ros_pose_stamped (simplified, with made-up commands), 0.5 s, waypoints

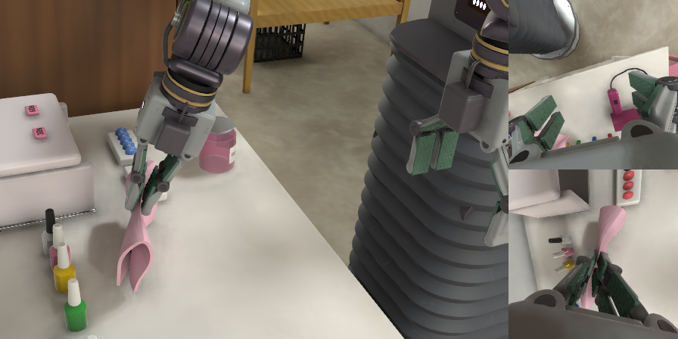R 674 38 104, 33 -12 -94, -88 33 -35, 8. L 428 331 234, 0 0 -100, 0 100 0, 112. Camera 871 748 618, -37 -75 -54, -91 40 7
right_pose: {position: {x: 0.6744, y: 0.0382, z: 0.1039}, orientation: {x: -0.561, y: 0.808, z: -0.145, w: 0.102}}
right_gripper: {position: 0.0078}
left_pose: {position: {x: 0.4277, y: 0.3315, z: 0.2343}, orientation: {x: 0.000, y: -1.000, z: 0.001, w: 0.001}}
left_gripper: {position: 0.1120}

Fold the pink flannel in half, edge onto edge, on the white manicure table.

right_pose: {position: {x: 0.6376, y: 0.0521, z: 0.0856}, orientation: {x: -0.545, y: 0.785, z: -0.241, w: 0.169}}
right_gripper: {position: 0.0085}
left_pose: {position: {x: 0.4277, y: 0.3316, z: 0.2342}, orientation: {x: 0.000, y: -1.000, z: 0.000, w: 0.001}}
